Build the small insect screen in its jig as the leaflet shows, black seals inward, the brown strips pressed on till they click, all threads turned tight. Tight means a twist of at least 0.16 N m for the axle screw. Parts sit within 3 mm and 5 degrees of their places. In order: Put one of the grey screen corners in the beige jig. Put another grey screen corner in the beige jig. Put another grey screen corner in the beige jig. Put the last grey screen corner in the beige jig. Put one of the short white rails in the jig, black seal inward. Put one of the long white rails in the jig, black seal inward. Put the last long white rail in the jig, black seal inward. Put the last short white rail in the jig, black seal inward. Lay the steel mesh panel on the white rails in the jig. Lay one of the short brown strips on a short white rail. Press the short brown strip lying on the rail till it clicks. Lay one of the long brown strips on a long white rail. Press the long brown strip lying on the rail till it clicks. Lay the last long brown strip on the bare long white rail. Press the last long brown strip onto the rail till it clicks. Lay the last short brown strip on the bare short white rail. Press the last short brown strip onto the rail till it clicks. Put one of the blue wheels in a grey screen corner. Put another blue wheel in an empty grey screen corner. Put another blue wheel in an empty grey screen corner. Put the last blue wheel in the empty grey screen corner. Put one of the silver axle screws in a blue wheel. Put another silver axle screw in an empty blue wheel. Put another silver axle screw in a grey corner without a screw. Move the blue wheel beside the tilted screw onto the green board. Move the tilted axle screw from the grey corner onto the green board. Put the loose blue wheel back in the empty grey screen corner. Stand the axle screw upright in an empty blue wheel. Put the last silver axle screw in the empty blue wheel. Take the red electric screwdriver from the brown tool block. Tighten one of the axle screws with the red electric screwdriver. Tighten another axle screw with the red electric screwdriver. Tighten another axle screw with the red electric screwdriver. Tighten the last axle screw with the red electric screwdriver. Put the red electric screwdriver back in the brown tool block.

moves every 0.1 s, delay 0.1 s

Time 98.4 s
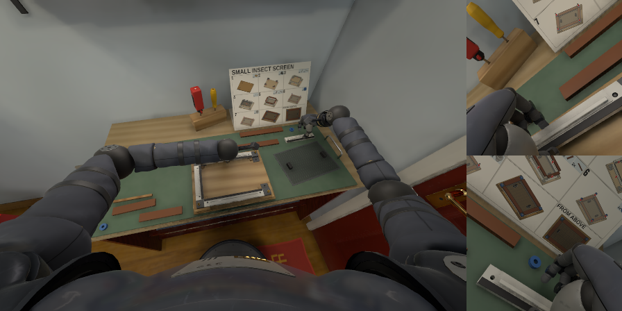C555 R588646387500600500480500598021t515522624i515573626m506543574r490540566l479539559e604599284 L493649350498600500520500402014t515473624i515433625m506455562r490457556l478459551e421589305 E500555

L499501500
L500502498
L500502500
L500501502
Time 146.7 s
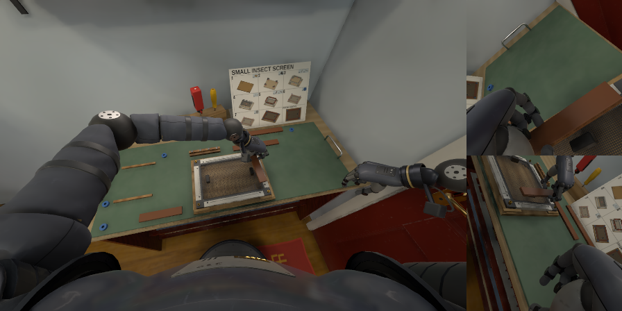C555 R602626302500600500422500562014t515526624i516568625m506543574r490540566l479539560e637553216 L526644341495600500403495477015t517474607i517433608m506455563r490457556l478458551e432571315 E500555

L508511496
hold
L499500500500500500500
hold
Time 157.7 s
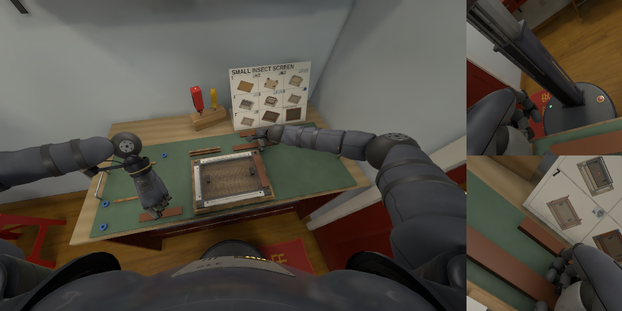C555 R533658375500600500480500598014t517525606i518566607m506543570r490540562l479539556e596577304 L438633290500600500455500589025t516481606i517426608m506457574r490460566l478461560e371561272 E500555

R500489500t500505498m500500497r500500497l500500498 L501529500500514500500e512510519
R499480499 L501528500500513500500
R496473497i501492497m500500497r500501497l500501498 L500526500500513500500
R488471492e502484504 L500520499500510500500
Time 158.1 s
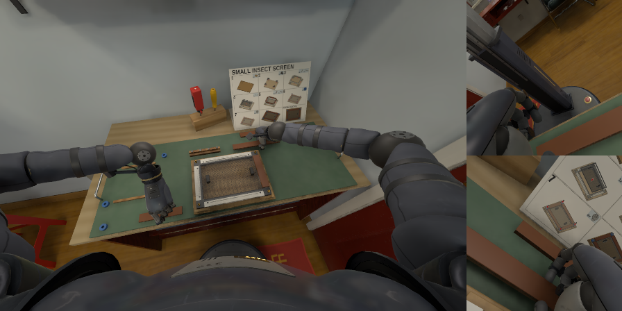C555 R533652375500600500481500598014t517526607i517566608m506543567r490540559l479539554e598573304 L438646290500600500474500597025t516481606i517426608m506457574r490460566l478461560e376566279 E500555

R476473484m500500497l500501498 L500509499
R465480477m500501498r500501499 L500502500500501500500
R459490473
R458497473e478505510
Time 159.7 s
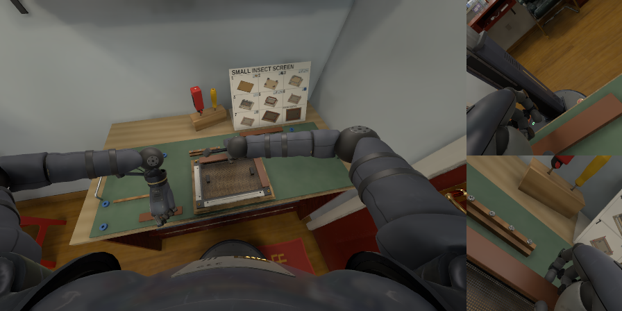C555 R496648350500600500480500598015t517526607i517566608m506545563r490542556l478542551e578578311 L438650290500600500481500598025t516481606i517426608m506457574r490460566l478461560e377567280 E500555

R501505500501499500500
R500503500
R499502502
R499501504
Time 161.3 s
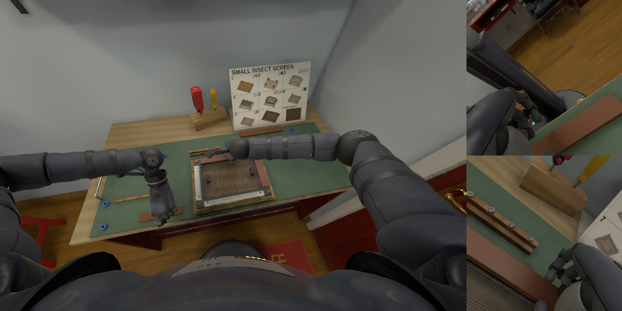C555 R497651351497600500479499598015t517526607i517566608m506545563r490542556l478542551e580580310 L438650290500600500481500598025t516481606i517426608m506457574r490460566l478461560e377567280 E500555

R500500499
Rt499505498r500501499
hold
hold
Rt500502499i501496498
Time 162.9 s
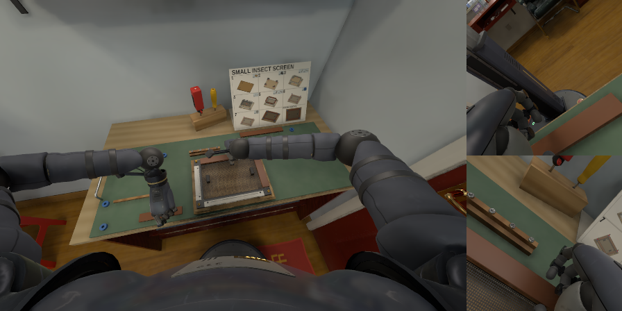C555 R497650351498600500480499598021t517522607i517572608m506543571r490540562l478540555e580580310 L438650290500600500481500598025t516481606i517426608m506457574r490460566l478461560e377567280 E500555

R491495510m500500502r500500502l501500502e487494506
R488499512500501498500r500500502
R489503510r500500502l500500502
R495506505l500500502
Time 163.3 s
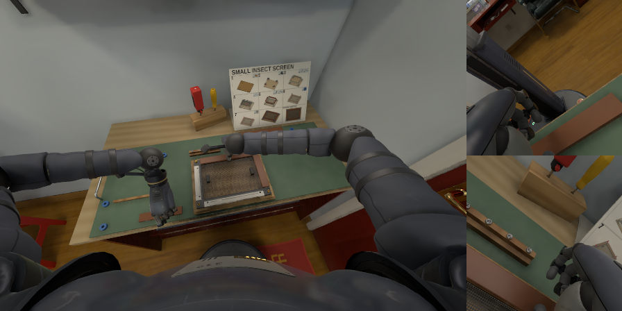C555 R493648355499600500481500598021t517522607i517572607m506543574r490540565l479539557e575578312 L438650290500600500481500598025t516481606i517426608m506457574r490460566l478461560e377567280 E500555

R500509501500500500500
R501511499
R501514499
R501517500 L500501502500500500500
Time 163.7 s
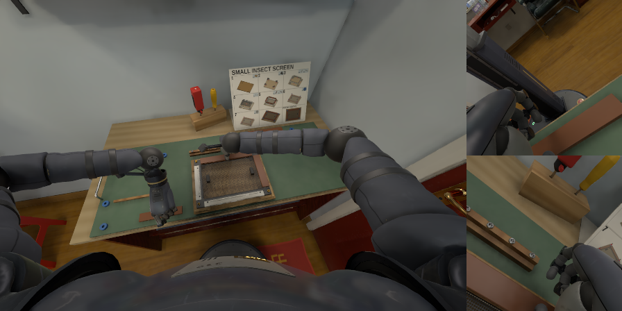C555 R491650357500600500481500598020t516523605i517572607m506543574r490540566l478539559e572579313 L438650290500600500481500598025t516481606i517426608m506457574r490460566l478461560e377567281 E500555

R502519501
Rt502498503
Rt503498503
Rt504497504
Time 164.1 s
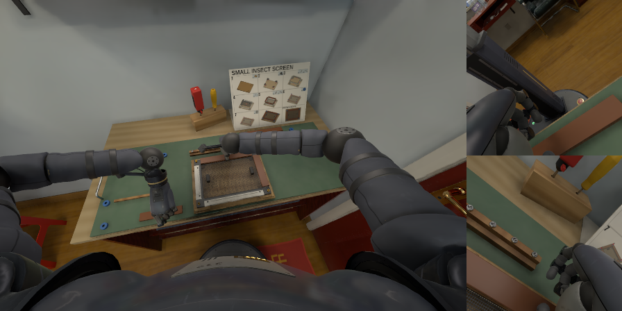C555 R491650357500600499481500598019t514524604i517572607m506543574r490540566l478539559e571580314 L438650291500600500481500598025t516481606i517426608m506457574r490460566l478461560e377567282 E500555

hold
R503512502t504493505i500502500
R503503502t504492505
R505492504e507492501
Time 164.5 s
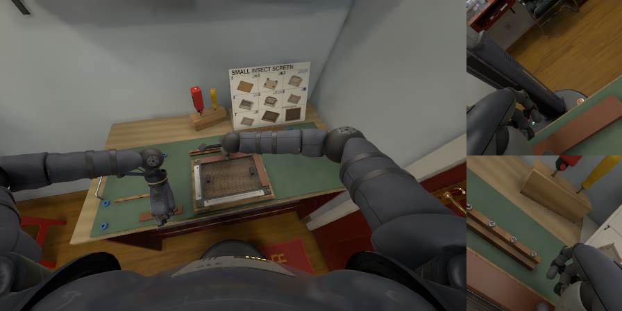C555 R492649357500600499481501598022t517521606i517574607m506543574r490540566l478539559e572579313 L438650290500600500481500598025t516481606i517426608m506457574r490460566l478461560e377567281 E500555

R511481507t503493504e512485502
R521478515t500499500
R531486525t498503498
R537496531
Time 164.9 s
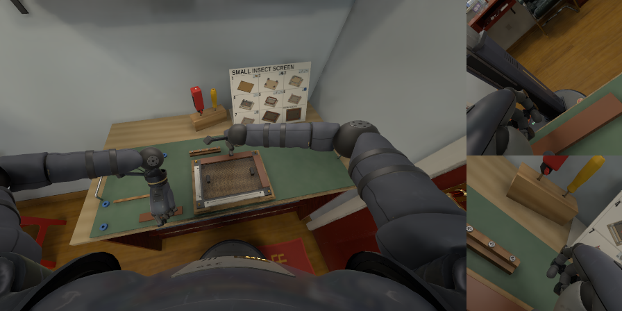C555 R500643364500600500481500598027t518517608i517574607m506543574r490540566l478539559e579574313 L438650290500600500481500598025t516481606i517426608m506457574r490460566l478461560e377567281 E500555

R538500533
R538500532t499501499e516493497
R538500531e515490497
R538499532
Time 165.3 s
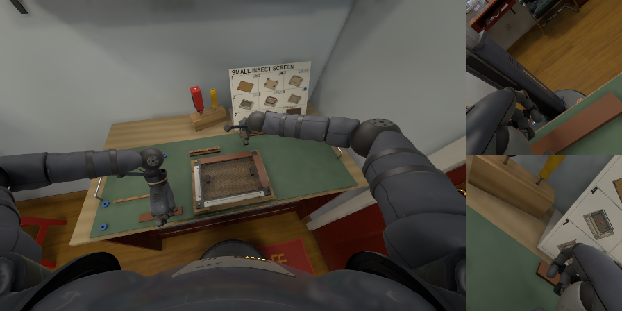C555 R517643377500600500481500598024t517519607i517574607m506543574r490540566l478539559e587570311 L438650290500600500481500598025t516481606i517426608m506457574r490460566l478461560e377567280 E500555

R538500532
R537502531
R537505531
R531511526
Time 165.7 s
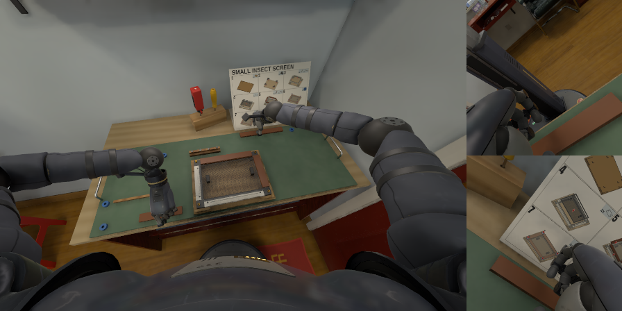C555 R533644392500600499481501598024t516519606i517574607m506543574r490540566l478539559e589570310 L438650290500600500481500598025t516481606i517426608m506457574r490460566l478461560e377567280 E500555

R521520518
R511519510
R504509503
R501502500
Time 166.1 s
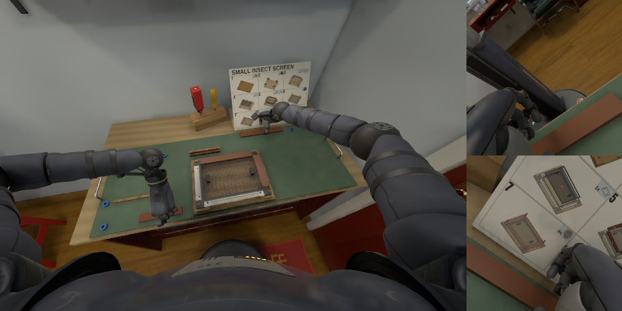C555 R540650397500600499481501598024t516519606i517574607m506543574r490540566l478539559e586574310 L438650290500600500481500598025t516481606i517426608m506457574r490460566l478461560e377567280 E500555

hold
hold
R500508500
R500515500
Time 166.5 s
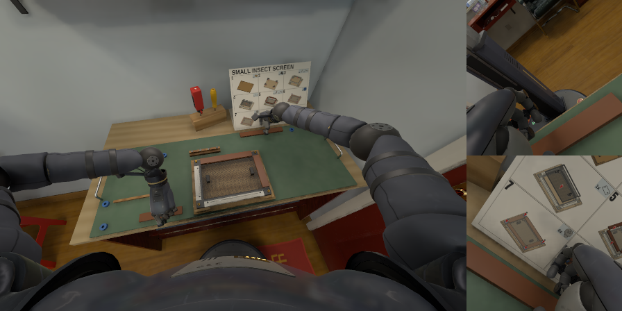C555 R540651397500600500481500598024t516519606i517574607m506543574r490540566l478539559e586575310 L438650290500600500481500598025t516481606i517426608m506457574r490460566l478461560e377567281 E500555

R500516500
R499512500
R499509500
R501507500e497501500
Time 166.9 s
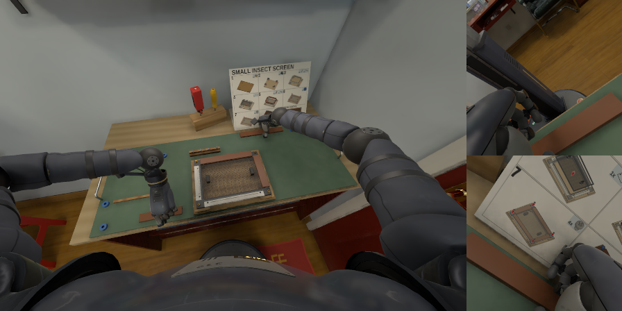C555 R540657397500600500481500598024t516519606i517574607m506543574r490540566l478539559e584577310 L438650290500600500481500598025t516481606i517426608m506457574r490460566l478461560e377567280 E500555

Re498498501
R500500500
hold
hold
Rt500504500i500496500
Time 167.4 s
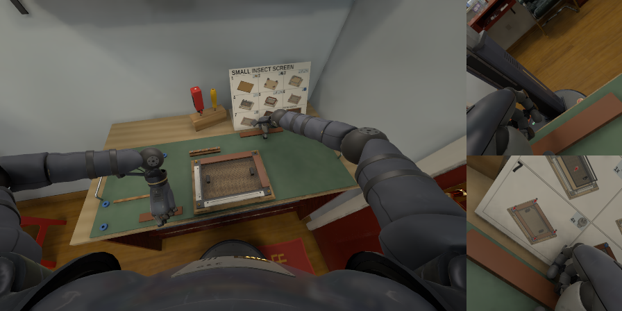C555 R540658397500600500481500598024t516519606i517574607m506543574r490540566l478539559e583578310 L438650290500600500481500598025t516481606i517426608m506457574r490460566l478461560e377567281 E500555

Ri500495500
hold
Ri501495500
Ri501495500
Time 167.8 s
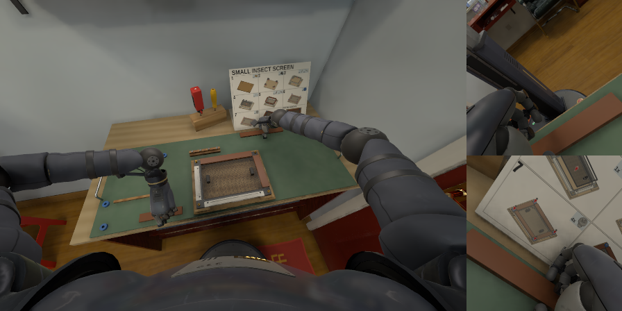C555 R540658397500600500481500598018t516523607i517569607m506543574r490540566l478539559e583578310 L438650290500600500481500598025t516481606i517426608m506457574r490460566l478461560e377567281 E500555

Rt501503500i501495500
Rt501504500i500495500
Rt500501499i500499499
Rt500503498i500497498m500500498r500500498l501500498
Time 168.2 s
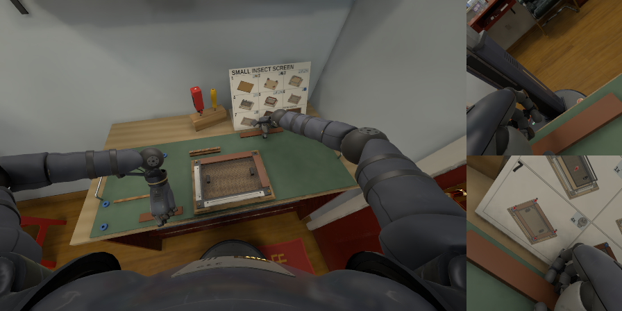C555 R540658397500600500481500598015t517524607i517565608m506543574r490540566l478539559e583578310 L438650290500600500481500598025t516481606i517426608m506457574r490460566l478461560e377567281 E500555

Rt500506498i501495497m500500497r500500497
Rm500500497l501500497
Rt500506498i501493497m500500497r500500497
R500499500t500505498m500500497r500500497l501500498
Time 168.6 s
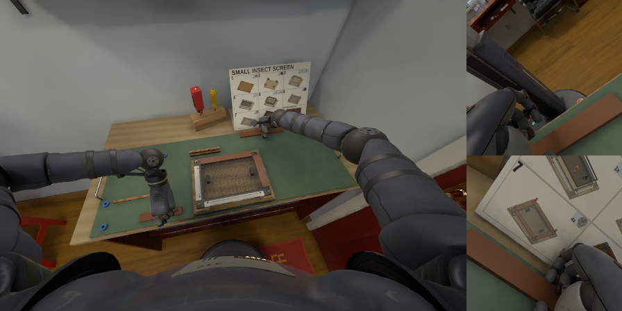C555 R540658397500600500481500598014t517525607i517566607m506543571r490540563l479539556e583578310 L438650290500600500481500598025t516481606i517426608m506457574r490460566l478461560e377567281 E500555

R500492500m500500497r500500497l500500498
R499482499
R497472494m500500497r500500497l500500498
R495467487
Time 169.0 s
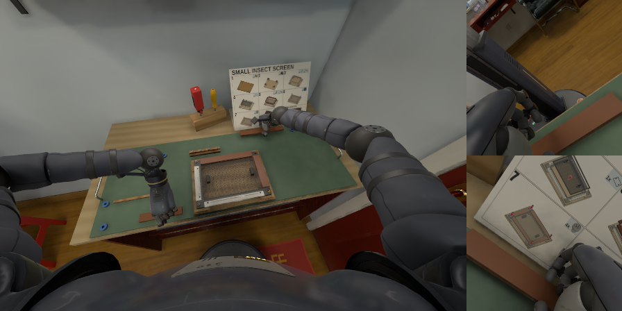C555 R539653396500600500481500598014t517526607i517566608m506544568r490540560l479539554e585576310 L438650290500600500481500598025t516481606i517426608m506457574r490460566l478461560e377567280 E500555

R489472473500500499500m500500497r500501497l500501498
R484480460e524486492
R481489452m500501498l500501499e521493491
R480496450m500501498r499501499l500501499e517498491
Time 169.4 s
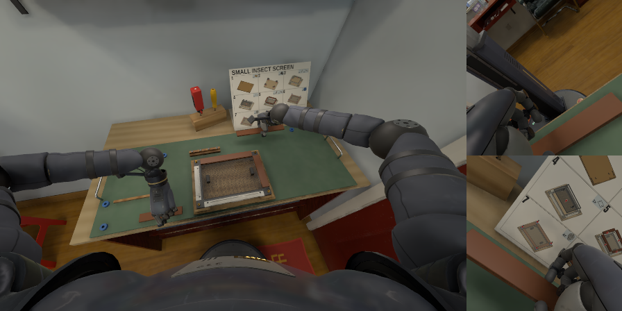C555 R533642380501600501481500598014t517526607i517566608m506544564r490541557l478540552e597569306 L438650290500600500481500598025t516481606i517426608m506457574r490460566l478461560e377567281 E500555

R479500449
R479501449499500499500
R479501449r500502499l500501499
R480500450e500506498
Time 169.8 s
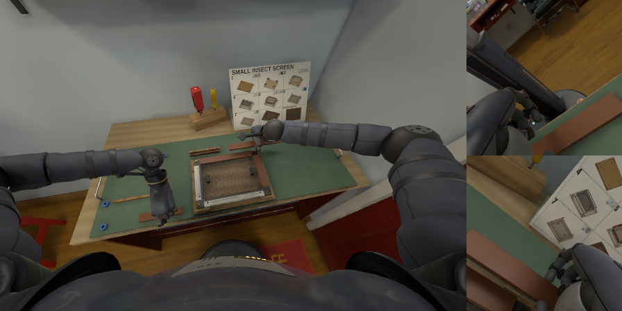C555 R524641358502600501481500598014t517526607i517566608m506545563r490542556l478541551e600571303 L438650290500600500481500598025t516481606i517426608m506457574r490460566l478461560e377567280 E500555

R480500449e497506500
R479500449500500499500e493509502
R479501450e488512503
R479501450e484513504
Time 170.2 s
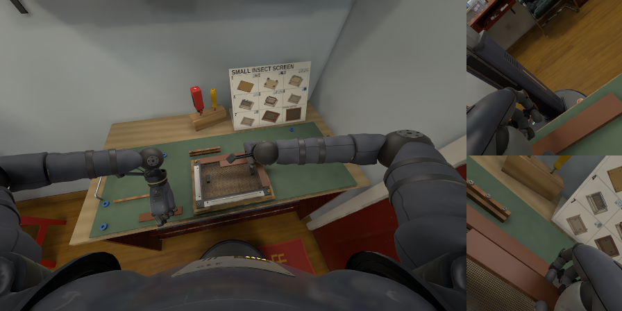C555 R515641335502600501481500598014t517526607i517566608m506545563r490543556l478542551e598575304 L438650290500600500481500598025t516481606i517426608m506457574r490460566l478461560e377567281 E500555

R479500450
R479501450499500499500
R481502452
R482504457e473519503
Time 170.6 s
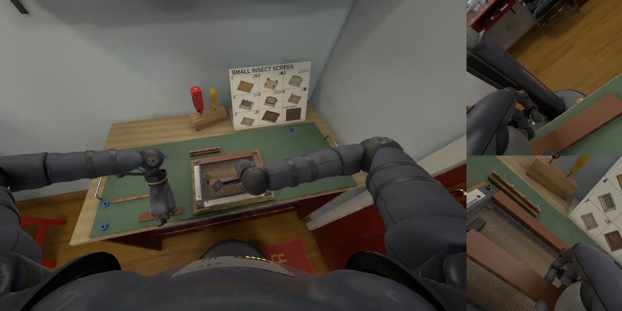C555 R507642316503600501481500598014t517526607i517566608m506545563r490543556l478542551e591581305 L438650290500600500481500598025t516481606i517426608m506457574r490460566l478461560e377567281 E500555

R487511470e478515501
R493517483500499499500
R498513493 L500500500
hold
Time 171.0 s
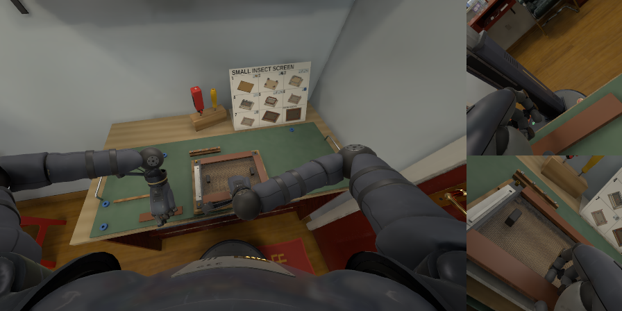C555 R502647304504600501481500598014t517526607i517566608m506545563r490543556l478542551e582589305 L438650290500600500481500598025t516481606i517426608m506457574r490460566l478461560e377567281 E500555

hold
hold
R500502500
R500505500499500501500
R501505500
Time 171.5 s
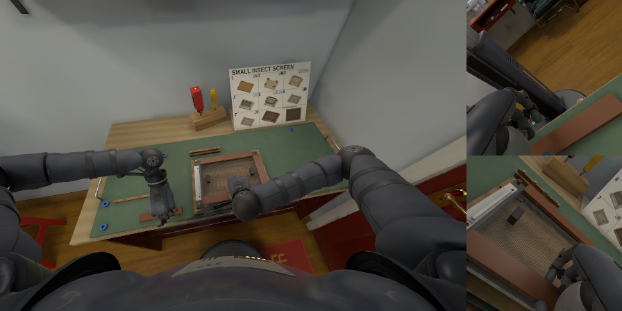C555 R502648304504600501481500598014t517526607i517566608m506545563r490543556l478542551e582590305 L438650290500600500481500598025t516481606i517426608m506457574r490460566l478461560e377567281 E500555

R501504499
R500502497t498505498
R500501496
R501501498
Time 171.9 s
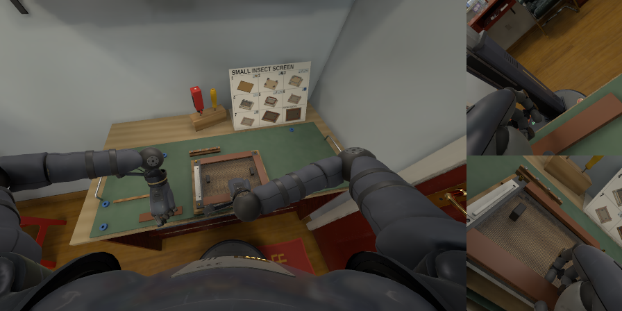C555 R503650304503600500481501598014t517526607i517566608m506545563r490543556l478542551e583591304 L438650290500600500481500598025t516481606i517426608m506457574r490460566l478461560e377567280 E500555

R501501502
R501501504
R501501503500500501500
R502501499500500502500
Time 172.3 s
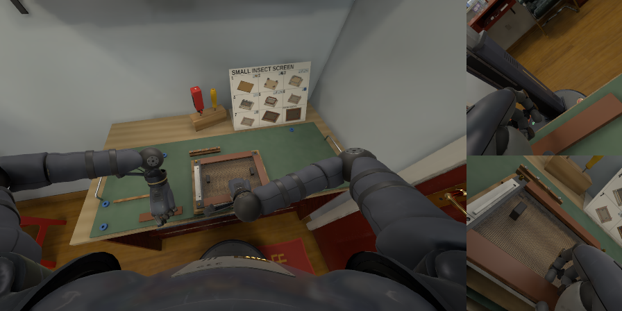C555 R503650304503600500481501598014t515526607i517566608m506545563r490543556l478542551e584590304 L438650290500600500481500598025t516481606i517426608m506457574r490460566l478461560e377567280 E500555

R502502496
R501502498500500501500
R500502502
R499502501500500501500
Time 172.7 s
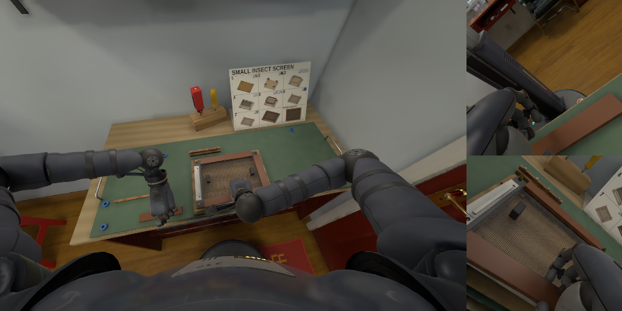C555 R503650304501600500481500598014t515526607i517567608m506545563r490543556l478542551e585591303 L438650290500600500481500598025t516481606i517426608m506457574r490460566l478461560e377567281 E500555

R499502499
hold
R500502500
hold
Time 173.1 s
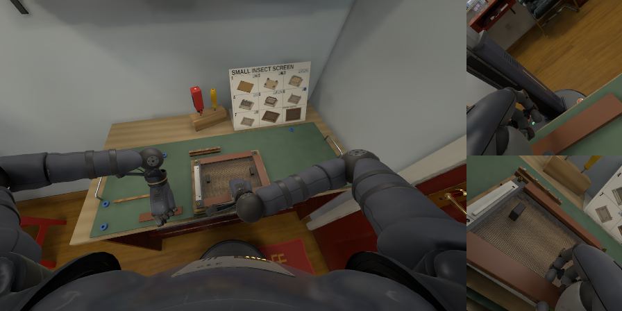C555 R503650304500600500481500598014t515526607i517567607m506545563r490543556l478542551e585591303 L438650290500600500481500598025t516481606i517426608m506457574r490460566l478461560e377567281 E500555

hold
R500498500
R500494500
R499493501e499494504
R498495501t501505498i501492498
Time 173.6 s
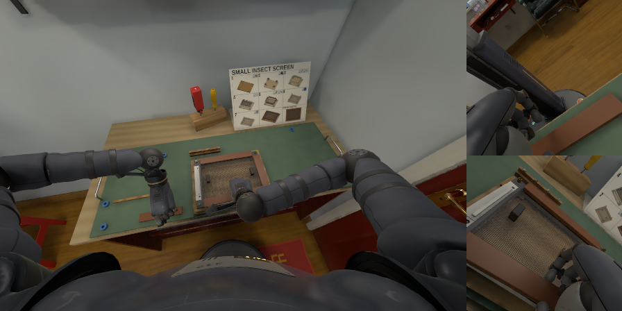C555 R503649304500600500481500598014t515526607i517567608m506545563r490543556l478542551e585590303 L438650290500600500481500598025t516481606i517426608m506457574r490460566l478461560e377567280 E500555

R498496501500500498500
R499496500500500496500
hold
hold
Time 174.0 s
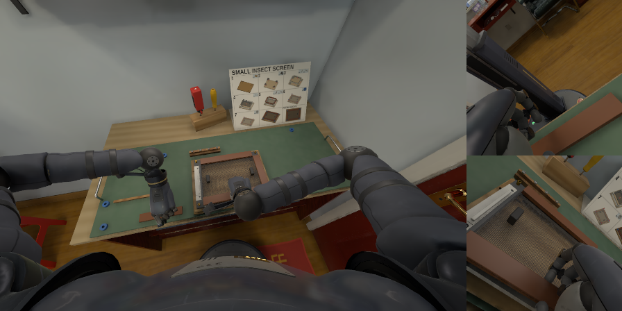C555 R502647304503600500481501598014t516526607i517566608m506545563r490543556l478542551e582589305 L438650290500600500481500598025t516481606i517426608m506457574r490460566l478461560e377567280 E500555

hold
R501503500
R501506501500501501500
R500506501
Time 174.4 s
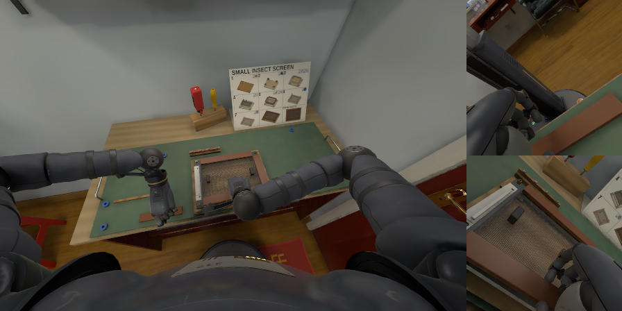C555 R503648304503600500481501598014t516526607i517566608m506545563r490543556l478542551e582589305 L438650290500600500481500598025t516481606i517426608m506457574r490460566l478461560e377567281 E500555

R500503499
R500501497
R501501495
R501501498
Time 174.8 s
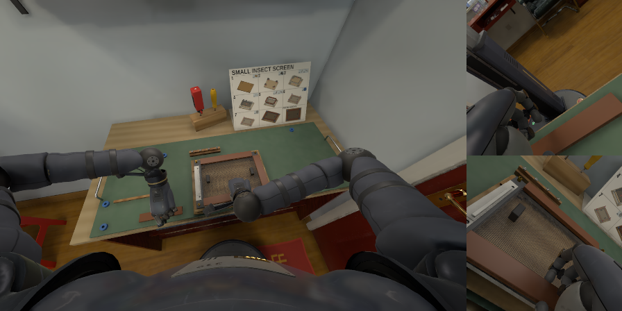C555 R503649304503600500482501598014t516526607i517566608m506545563r490543556l478542551e583591304 L438650290500600500481500598025t516481606i517426608m506457574r490460566l478461560e377567280 E500555

R501501503
R501502504500500501500
R502502502500500502500
R502501499
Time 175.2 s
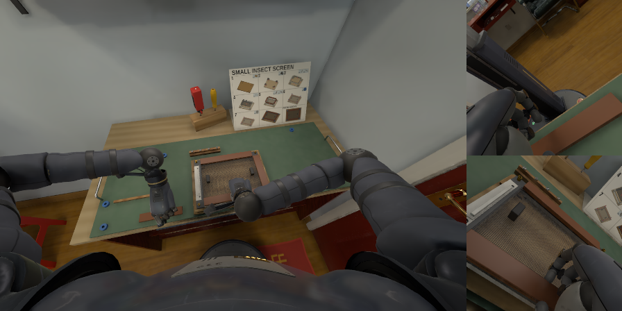C555 R503650304501600500481500598014t516526607i517566608m506545563r490543556l478542551e584591303 L438650290500600500481500598025t516481606i517426608m506457574r490460566l478461560e377567280 E500555

R502501496500500501500
R501502499
R500502502499501501500
R500502501
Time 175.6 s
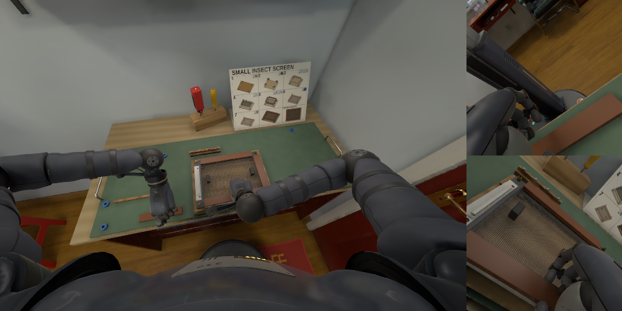C555 R503650304500600500482500598014t516526607i517566608m506545563r490543556l478542551e585591303 L438650290500600500481500598025t516481606i517426608m506457574r490460566l478461560e377567281 E500555

R500502499500500501500
hold
R499502500
hold
hold
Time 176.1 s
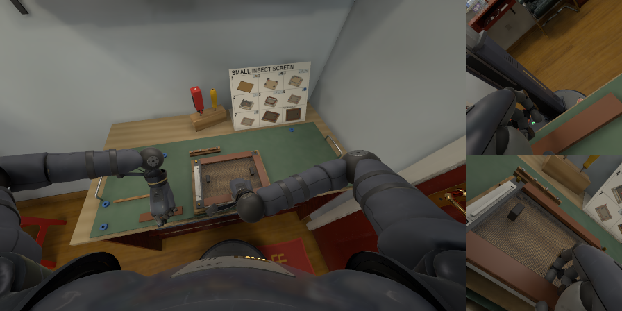C555 R503650304499600500482500598014t516526607i517566608m506545563r490543556l478542551e585591302 L438650290500600500481500598025t516481606i517426608m506457574r490460566l478461560e377567281 E500555

hold
R500497500
R500494500e499495504
R499494501
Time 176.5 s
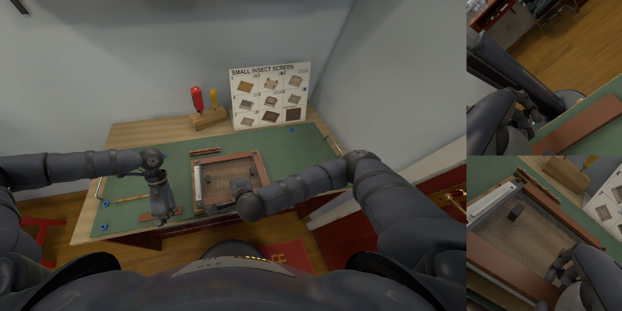C555 R503649304499600500482500598014t516526607i517566608m506545563r490543556l478542551e585590303 L438650290500600500481500598025t516481606i517426608m506457574r490460566l478461560e377567280 E500555

R498495501
R498495501500500498500
R499496500501500496500
hold
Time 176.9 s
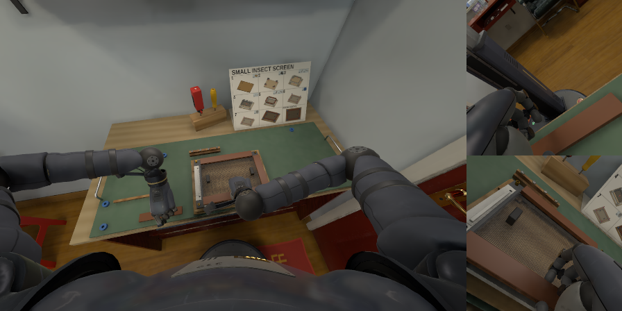C555 R503647304502600500482500598014t516526607i517566608m506545563r490543556l478542551e583589305 L438650290500600500481500598025t516481606i517426608m506457574r490460566l478461560e377567280 E500555

R500499500500500499500
hold
hold
R500503500
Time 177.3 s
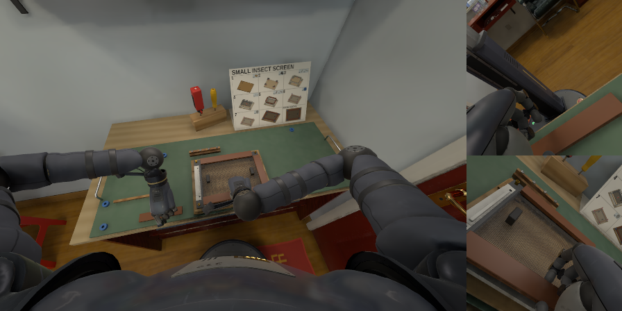C555 R503647304503600500482500598014t516526607i517566608m506545563r490543556l478542551e583589305 L438650290500600500481500598025t516481606i517426608m506457574r490460566l478461560e377567280 E500555

R499506500
R500506499
R500504499
R501502497500501500500t501505498i502492496
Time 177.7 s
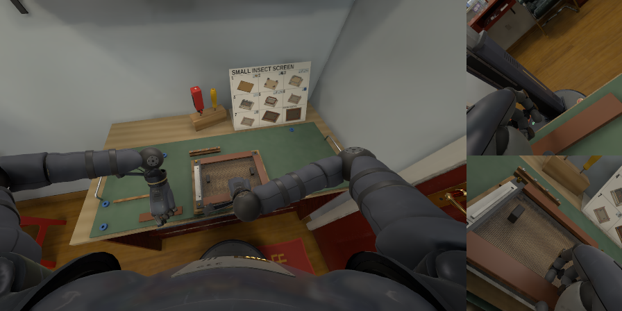C555 R503649304503600500482500598014t516526607i517566608m506545563r490543556l478542551e583590304 L438650290500600500481500598025t516481606i517426608m506457574r490460566l478461560e377567280 E500555

R501501496
R501501499
R501501502
R501502503500500501500
